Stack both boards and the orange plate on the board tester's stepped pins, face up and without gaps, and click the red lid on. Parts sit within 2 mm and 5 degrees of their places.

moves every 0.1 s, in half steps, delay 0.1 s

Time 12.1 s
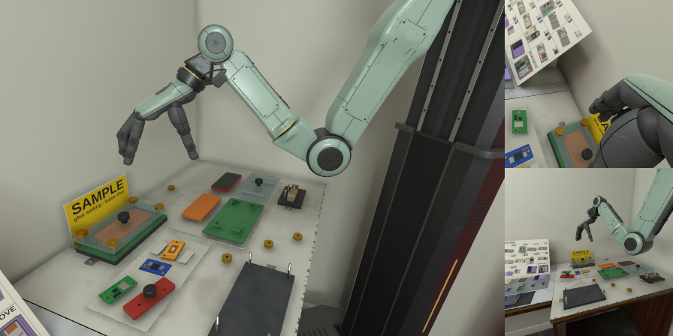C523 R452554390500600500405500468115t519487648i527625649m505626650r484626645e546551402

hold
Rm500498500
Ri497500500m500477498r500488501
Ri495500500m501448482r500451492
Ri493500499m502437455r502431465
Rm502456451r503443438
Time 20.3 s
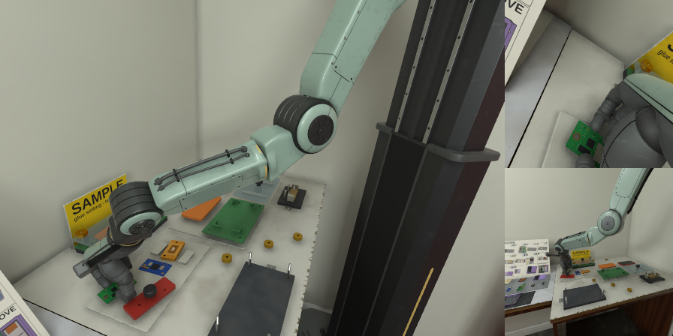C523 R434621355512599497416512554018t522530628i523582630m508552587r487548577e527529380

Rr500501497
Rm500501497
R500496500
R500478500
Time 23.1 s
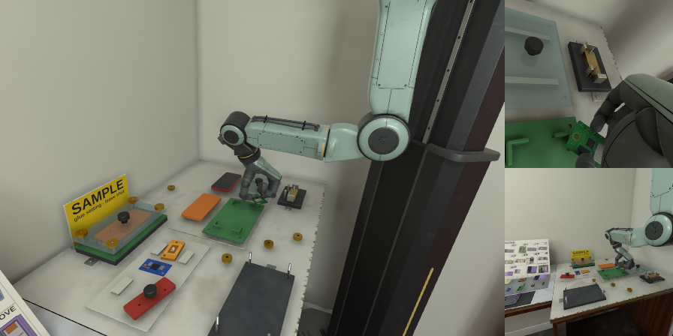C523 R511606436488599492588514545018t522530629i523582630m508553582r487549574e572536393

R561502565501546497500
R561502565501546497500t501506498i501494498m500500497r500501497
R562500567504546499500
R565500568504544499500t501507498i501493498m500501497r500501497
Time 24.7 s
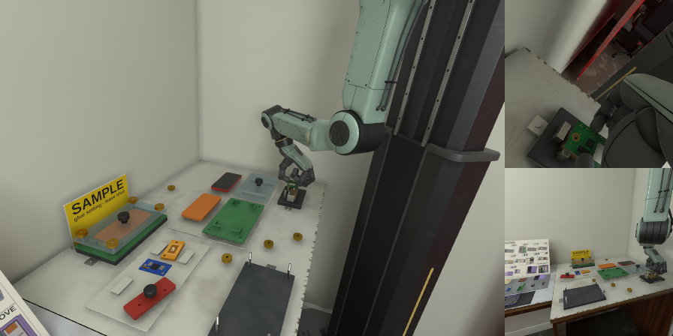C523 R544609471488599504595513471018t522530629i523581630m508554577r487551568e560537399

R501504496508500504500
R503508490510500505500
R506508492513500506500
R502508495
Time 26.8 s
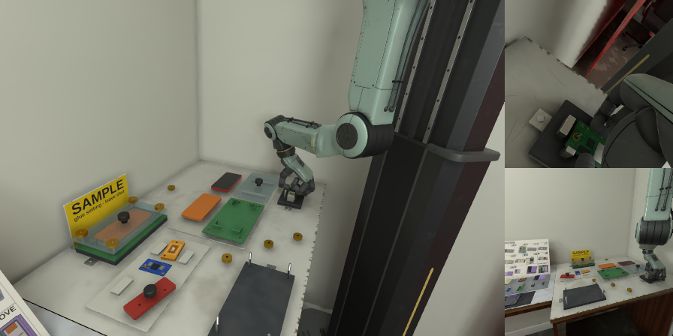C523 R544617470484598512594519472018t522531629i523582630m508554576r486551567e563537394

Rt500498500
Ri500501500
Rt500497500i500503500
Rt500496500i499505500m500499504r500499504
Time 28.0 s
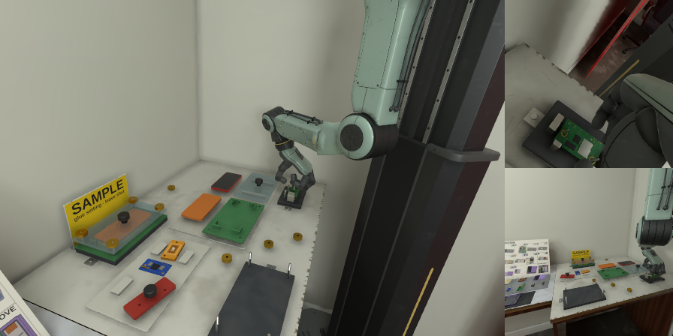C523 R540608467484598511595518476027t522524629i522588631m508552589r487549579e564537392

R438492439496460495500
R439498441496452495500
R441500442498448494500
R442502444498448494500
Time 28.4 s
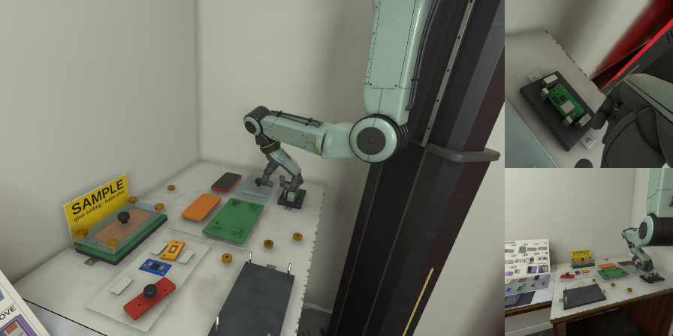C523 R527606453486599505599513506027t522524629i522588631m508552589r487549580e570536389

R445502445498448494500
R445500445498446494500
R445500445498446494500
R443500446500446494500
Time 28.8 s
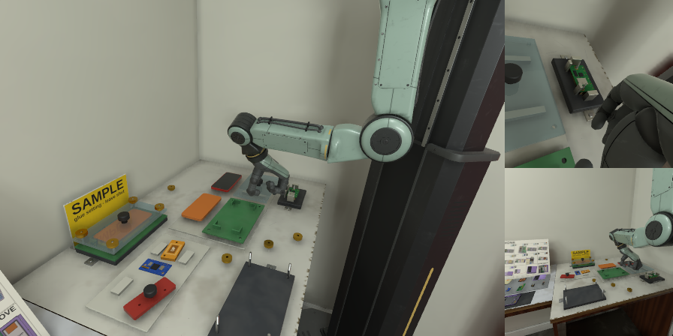C523 R515606441491600501589508544027t522524629i522588631m508552589r487549580e574536391

R442502444500444494500
R441502440502442493500
R437500437502442495500
R435500436502442495500
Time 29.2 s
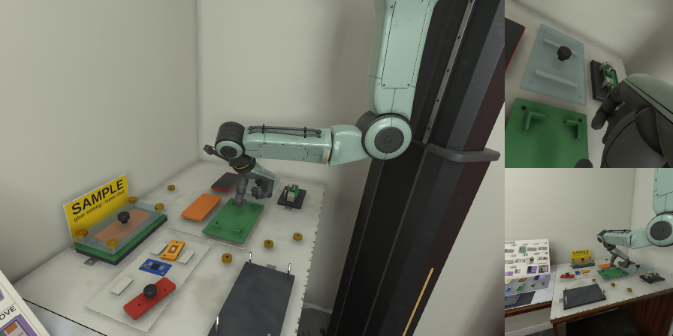C523 R503606429497600500563501577027t522524629i522588631m508552589r487549580e574536395

R431502431502440495500
R425502425505440496500
R423500421504452499500
R423500421502468499500
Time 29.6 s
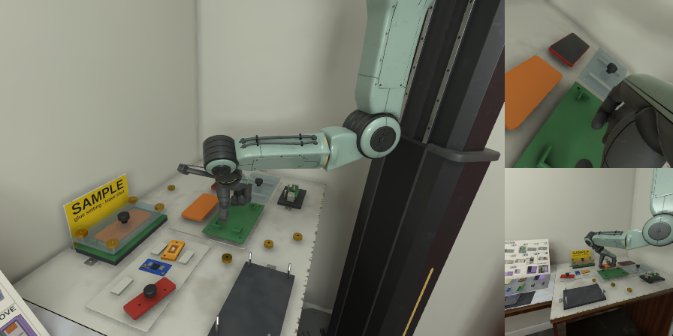C523 R488606414501600504525496597027t522524629i522588631m508552589r487549580e568536398

R423500421500484500500
R422500424498494501500
R422500424
R426500424
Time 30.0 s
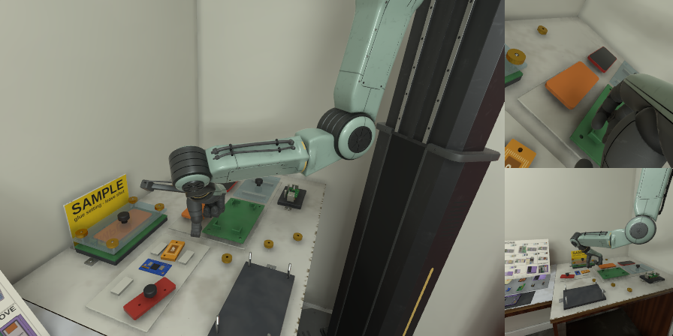C523 R471606397500600505514495599027t522524629i522588631m508552589r487549580e553536394

R439500435
R450502450
R467510467
R483516483
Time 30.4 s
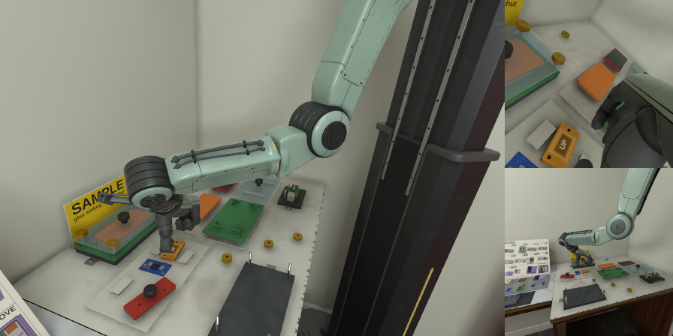C523 R458607384500600505514495599027t522524629i522588631m508552589r487549580e536533385

R494512496
R500504500
hold
hold
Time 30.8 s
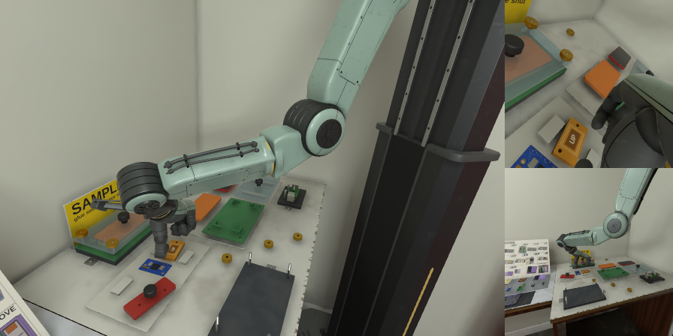C523 R457609382500600505514495599027t522524629i522588631m508552589r487549580e532532383

R499508504504498499500
R500518511508494499500
R500530513514490497500
R502536512516490498500
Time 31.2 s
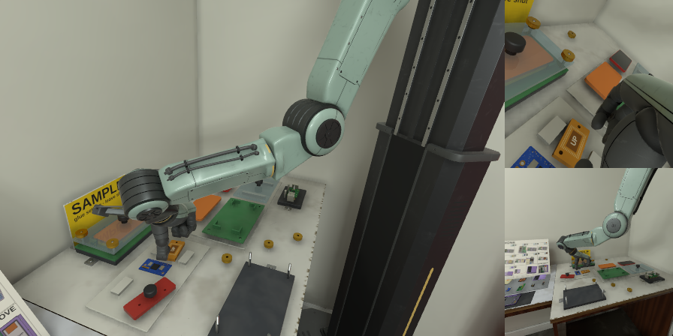C523 R457612384501600509511491599027t522524629i522588631m508552589r487549580e532531383

R501534508511494500500
R501530504
R500520500
R500510500
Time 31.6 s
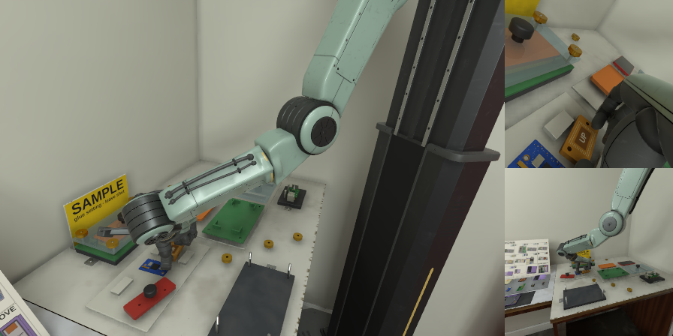C523 R458619386501599516507484598027t522524629i522588631m508552589r487549580e529530381

R501504508
R502502518
R503500527
R502500529
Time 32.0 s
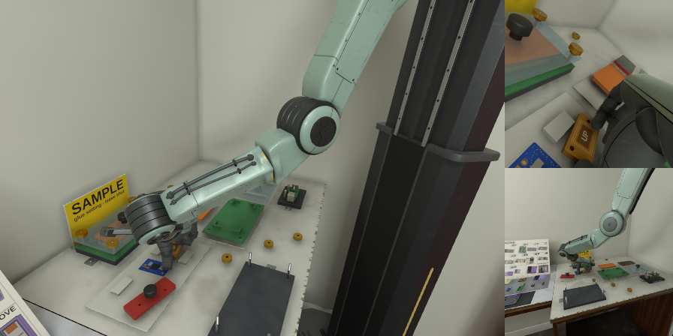C523 R458620388501599515508485599027t522524629i522588631m508552589r487549580e529530381

R502498516
R500494500
R500484494
R500474494500496500500
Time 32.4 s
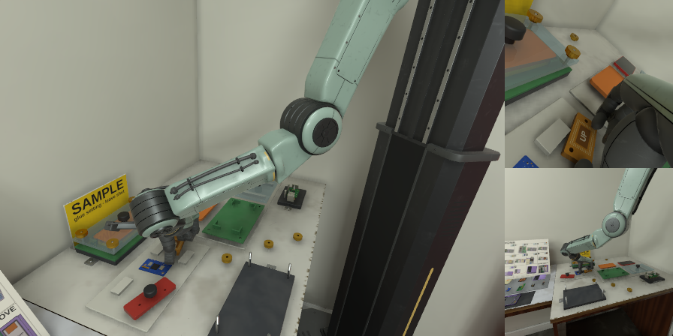C523 R458619391501599515508485599027t522524629i522588631m508552589r487549580e531531383

R501472497499482498500
R503476501497466499500
R503482508496448499500
R505488513494434500500
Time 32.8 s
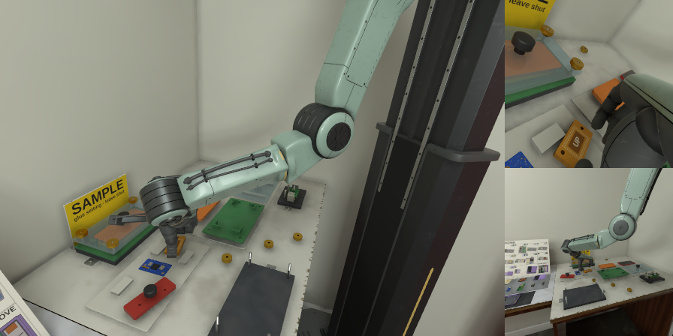C523 R458613390499599514489486598027t522524629i522588631m508552589r487549580e538533386

R506492517496428499500
R506494517496428499500
R503498516496434499500
R503500514496438499500
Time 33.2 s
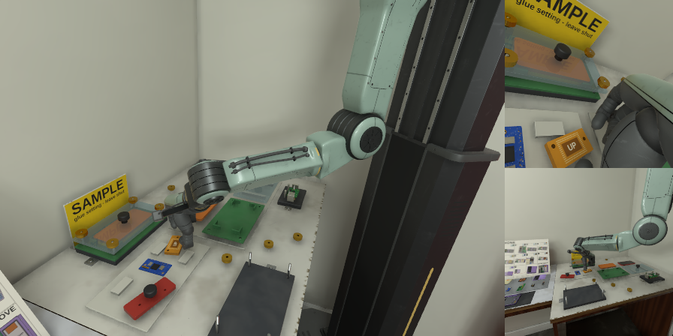C523 R459611394495600508440491580027t522524629i522588631m508552589r487549580e559537396

R502500512496444499500
R502500512497452499500
R501500510498456501500
R501500510498460501500
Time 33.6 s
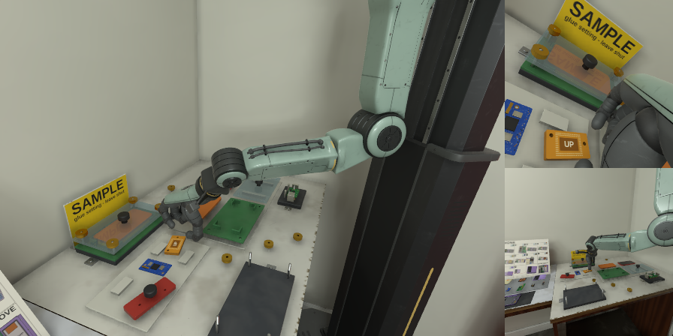C523 R459611396495600504413494549027t522524629i522588631m508552589r487549580e572536399

R501500510497462499500
R501500510499464498500
R501500510499470498500
R501500508499476498500
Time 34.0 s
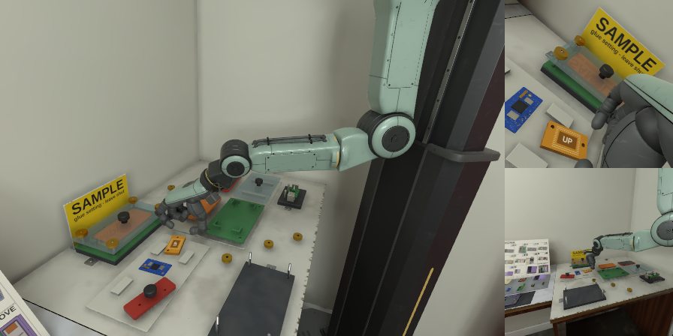C523 R460611398496600501403495523027t522524629i522588631m508552589r487549580e576536397

R499500504500486500500
R501500502
hold
R500500500500500500500
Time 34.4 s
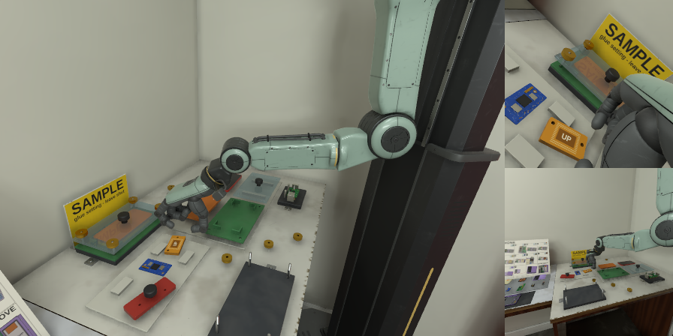C523 R460611399496600501401496515027t522524629i522588631m508552589r487549580e576536396

R500500500
hold
R496506499500498500500
R490512497500496500500
R483522495500494500500
R478532493500490500500
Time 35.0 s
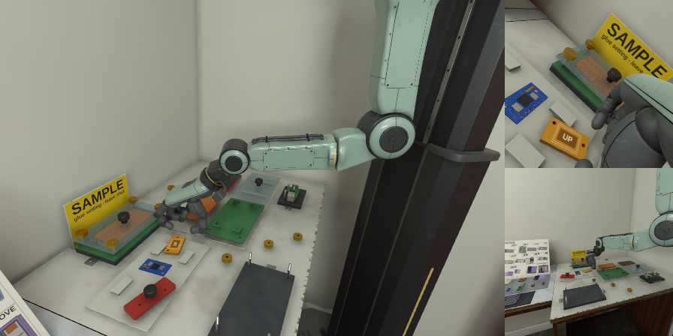C523 R459613399496600501401496513027t522524629i522588631m508552589r487549580e575536396

R485534495
R492530496
R499522498
R500514500
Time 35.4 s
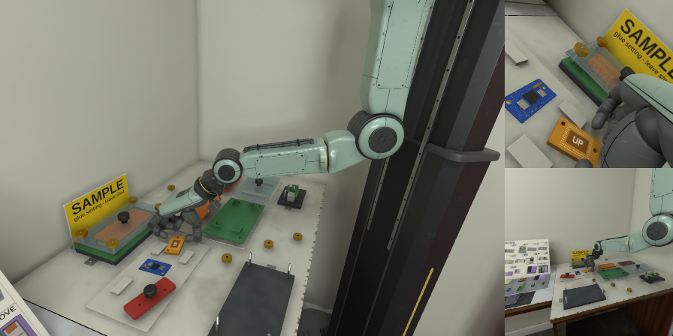C523 R455620397496600500400496509027t522524629i522588631m508552589r487549580e570536396

hold
R500502500
Rt500501500i500499499
R500502500500498500500t501504500i501495500
Rt500507500i501492500
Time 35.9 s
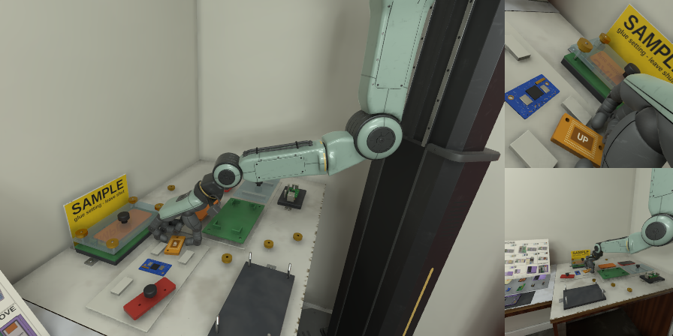C523 R455622397496600500400496509027t522524628i522588630m508552589r487549580e569536397

Rt500510500i501490500
Rt500510500i500495500
Rt500499500i500499499
Rt501501498i501496497m500500497r500500497
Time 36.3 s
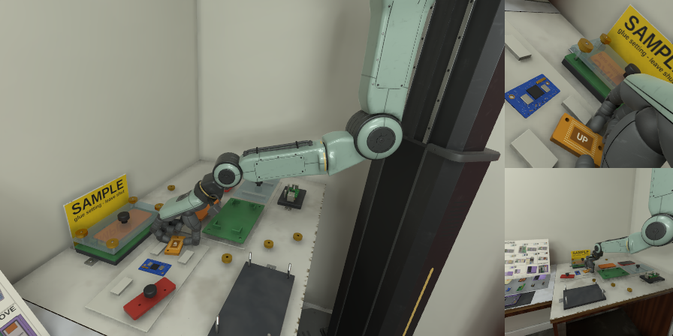C523 R455621397496600500400496508018t522529629i523582631m508552589r487549580e569536396

Rt501503498i501493497m500500496r500500496
Ri501494498m500500496
Rt500506499i501493498m500500496r500500497
R500500500m500500496r500500497
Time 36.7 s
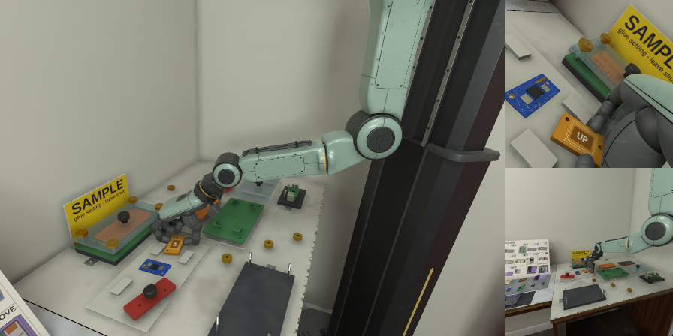C523 R455622397496600500400496508018t522529628i523581630m508552586r487549576e569536396

Rm500500496r500500497
Rm500500496r500501497
hold
R500486500m500500497r500501497
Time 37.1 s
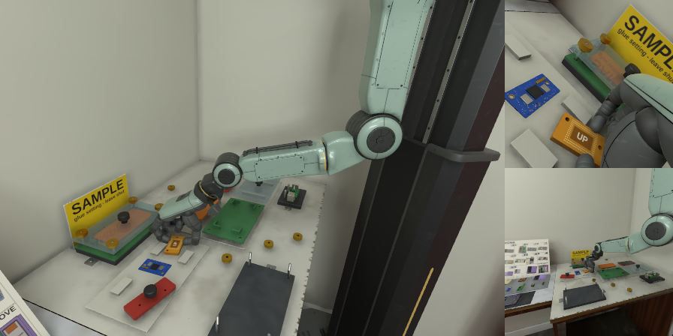C523 R455622397496600500400496508018t522530629i523581630m508552580r487549572e569536396

R500464500
R504440511500502500500m500501497r500501497
R510426528500504500500
R521442554500504500500
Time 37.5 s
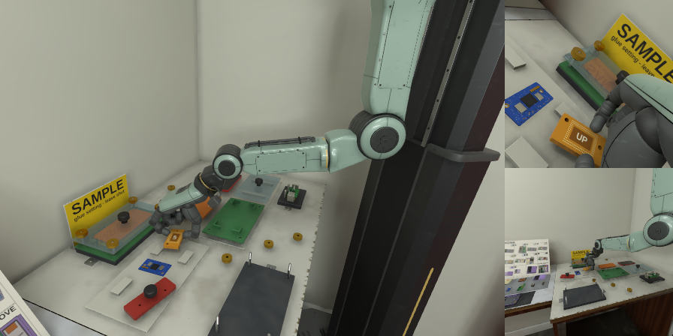C523 R456614398496600500400496508018t522530629i523581630m508553577r487550569e572536396

R531470580500504500500
R535492594499506498500
R535500598500508500500
R537502597502508499500
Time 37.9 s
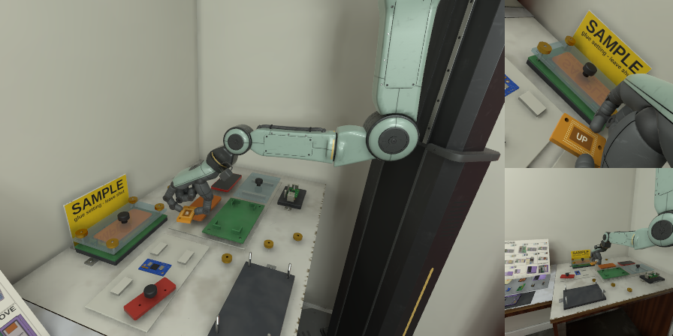C523 R462606414496600500401496512018t522530629i523581630m508553576r487551568e576535393

R540502596502506499500
R548500593502506499500
R558502586501508497500
R566502578501508497500
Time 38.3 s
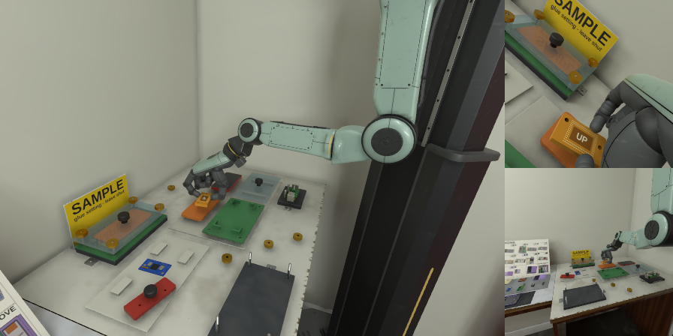C523 R471606435495600500402495517018t522530629i523581630m508553576r487551568e575535388

R575502573502508499500
R580502565504508499500
R583502553501508497500
R586502546501508497500
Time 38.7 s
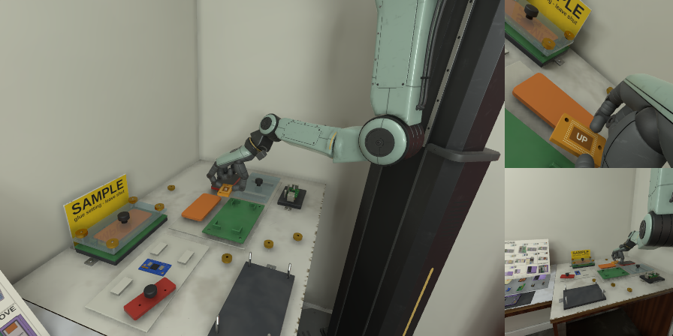C523 R486606451495600501403495523018t522530629i523581630m508553576r487551568e573535382

R588502539501506497500
R589502534501506497500
R590502532501506496500
R591502529501506496500
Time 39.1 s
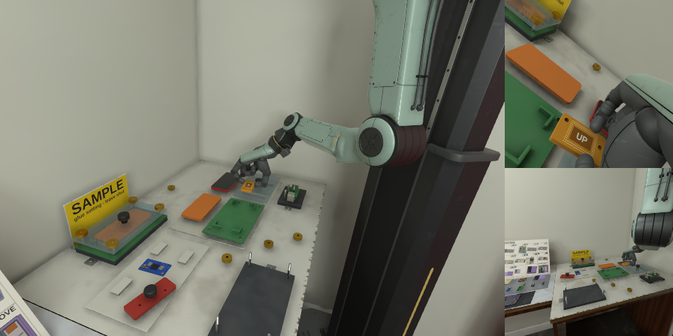C523 R505606460495600501404494527018t522530629i523581630m508553576r487551568e569534377

R590502527499506498500
R590502527499506498500
R593502529499506496500
R593502529501506496500
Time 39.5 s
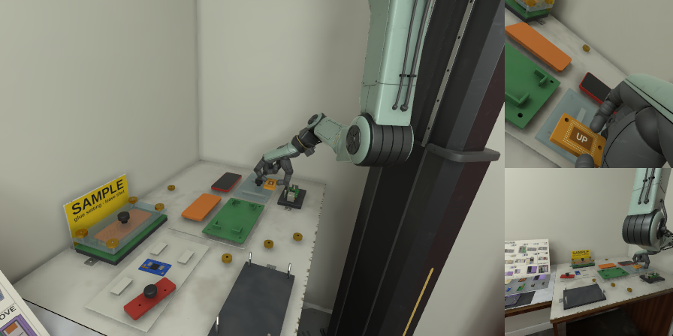C523 R525606466494600501405494532018t522530629i523581630m508553576r487551568e562535376

R583504524501506496500
R566508519499504496500
R543514514
R522518507
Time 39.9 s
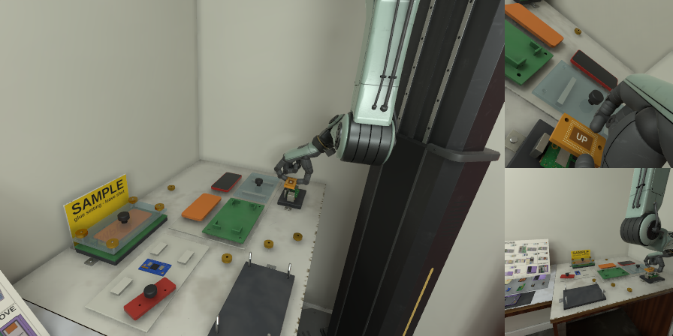C523 R543606471495600502407495535018t522530629i523581630m508553576r487551568e558535382

R507514502
hold
hold
hold
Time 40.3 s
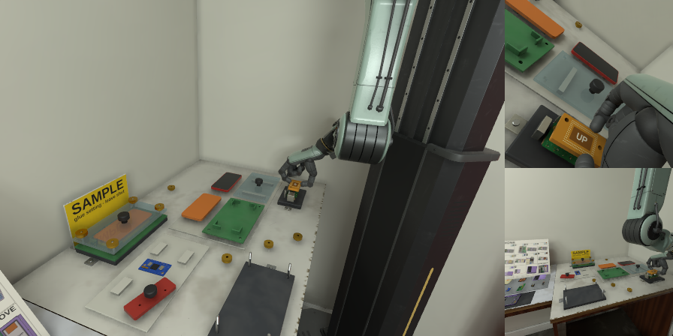C523 R546609472496600502407496535018t522530629i523581630m508553576r487551568e558536384

R500502500497502499500
R497504503495502498500
R495504504493500498500
R496504501
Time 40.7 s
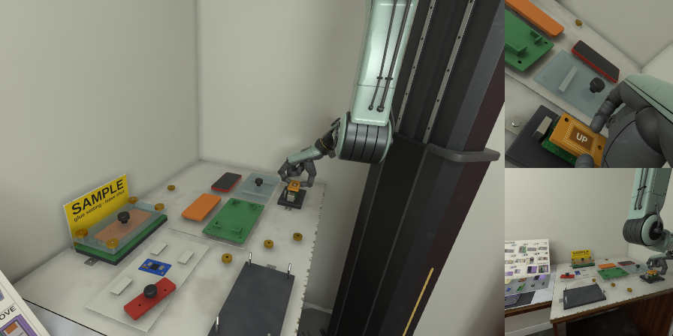C523 R545610472498600499407498536018t522530629i523581630m508553576r487551568e558536384

R500506500
R502508499
R500508500
R500508500
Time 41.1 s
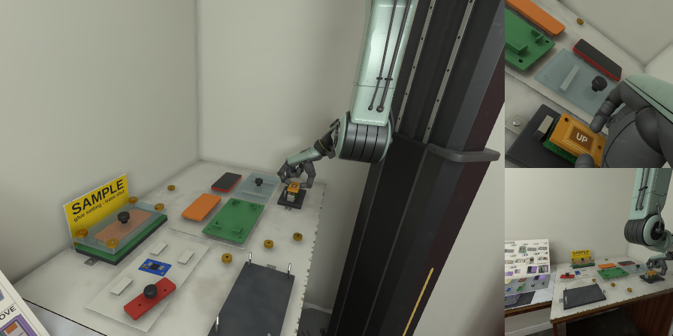C523 R545611472498600498407499536018t522530629i523581630m508553576r487551568e559536386

R500508500
R500508500
R500508500
R500510500
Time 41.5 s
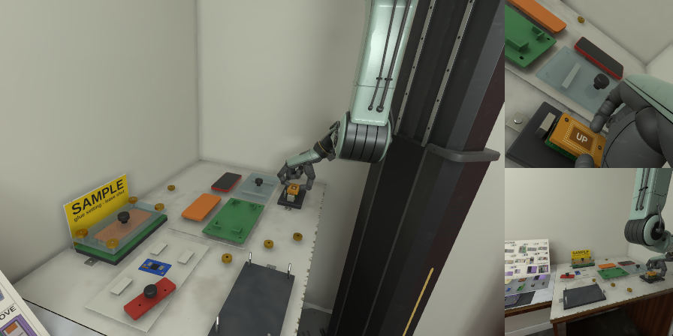C523 R545613472498600498407499536018t522530629i523581630m508553576r487551568e559536386

R500508500
R500508500
R502508499
hold
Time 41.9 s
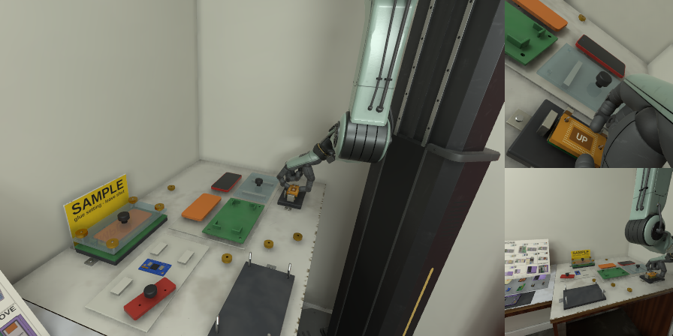C523 R545615472498600498407499536018t522530629i523581630m508553576r487551568e559536387

hold
Rt501504499i501494499r500501500
Rt500502499i500498499
Rt500499500i500500499r500499500
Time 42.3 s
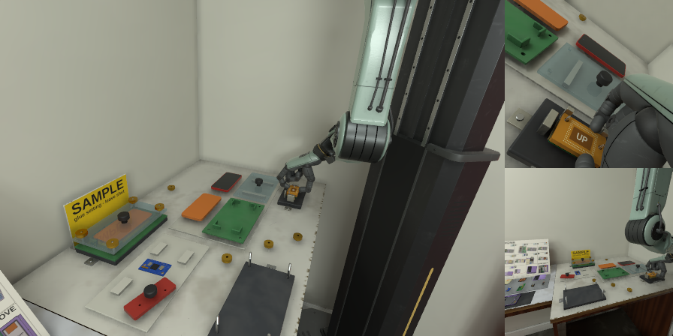C523 R545615472498600498407499536018t522530629i523582631m508553576r487551568e559536387

Ri500501500r500499500
R500500500t500499500
Rt500498500i500501500
Rt500497500i500502499
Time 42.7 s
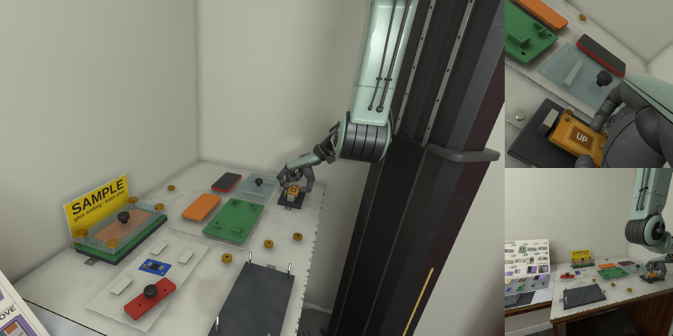C523 R545615472498600498407499536020t522529629i523583631m508553576r487551568e559536387

Rt500496500i499504500
Rm500500501r500500501
Rt500499500m500499506r500499506
R500498500i500501500m500500507r500497507
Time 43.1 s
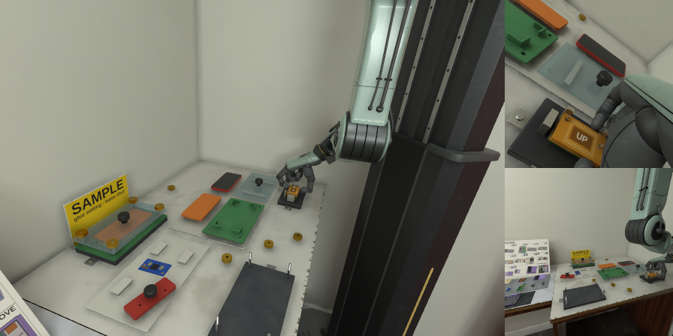C523 R545615472498600498407499536026t522525629i522587631m508553576r487550568e559536387

R497480499t500499500i500502500m500500507r500498508
R494460494500498500500m500500507r500500506
R471456472500490500500m500499506
R443466446500480500500r500500502
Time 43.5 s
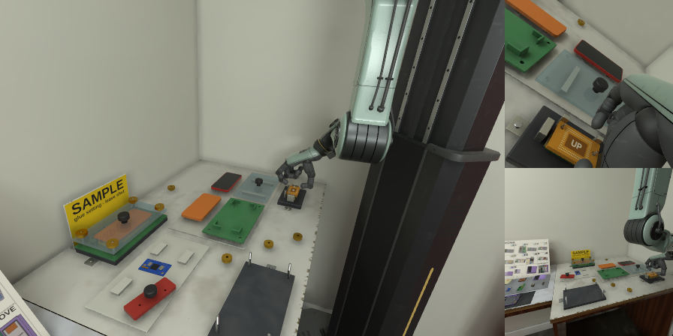C523 R544610471498600498406499535028t522524629i522589631m508553586r487548578e559536385

R427482431500474500500m500500502
R423496426501468502500
R423502427501466502500
R426504429501466502500
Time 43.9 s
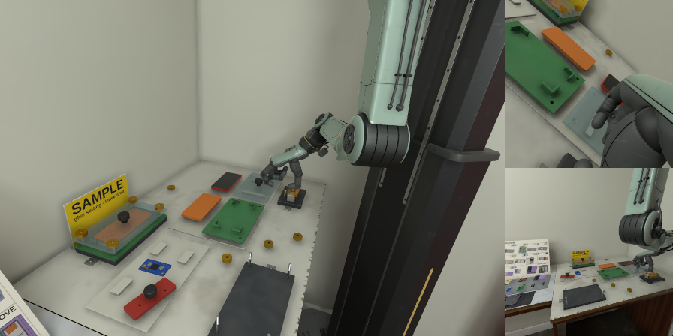C523 R528606456499600498401499514028t522524629i522589631m508552589r487548579e561534375

R429502432499464504500
R430502434499464504500
R430504436499466503500
R433504437499466503500
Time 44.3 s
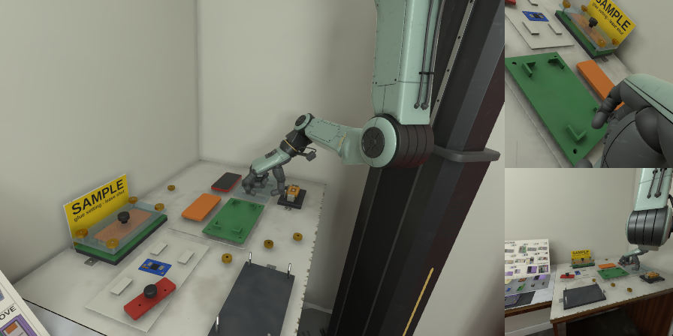C523 R513607442499600499401499488028t522524629i522589631m508552589r487548579e568533371

R434502439499464503500
R434502439499464504500
R436502438499464504500
R433502437497464503500
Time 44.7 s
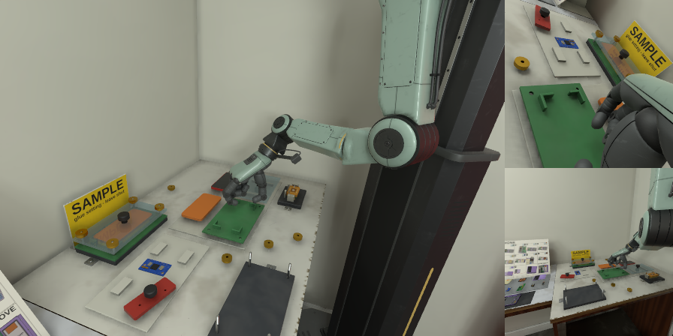C523 R498607428499600499408499462028t522524629i522589631m508552589r487548579e575534377

R430502434497462503500
R427502431499460503500
R423502427499458503500
R421502426497458503500
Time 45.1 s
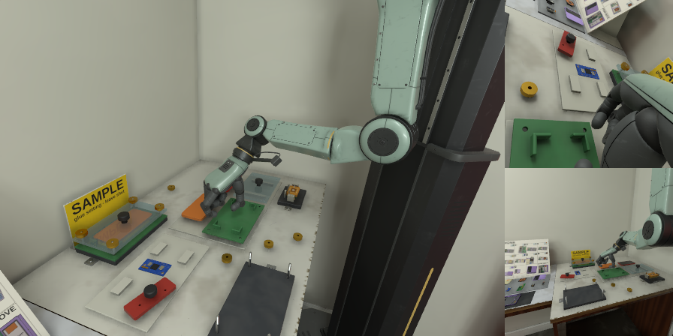C523 R483608413499600499423499436028t522524629i522589631m508552589r487548579e574535387

R421502426497460503500
R421502426497462503500
R421502426496462501500
R419502427496464501500
